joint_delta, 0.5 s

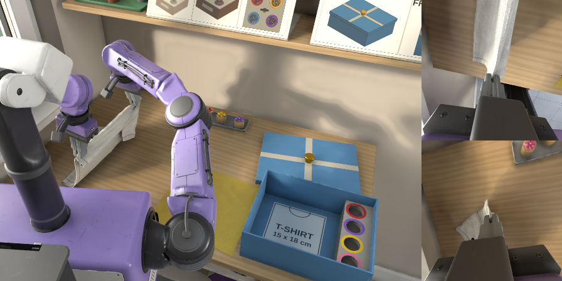R joints 112 0 71 50 -49 -94 95, 659 1 145, 34 -3 -94, -31 -95 -8, 4. L joints 132 33 71 116 -27 -107 89, 394 95 146, 5 14 -99, -33 -93 -15, 4. Torso joints 566. Base. Camera -364 -311 841, 77 4 -64, 7 -100 1

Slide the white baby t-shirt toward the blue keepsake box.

R491635506665455617478499 L511351469484481489586499 B500500500
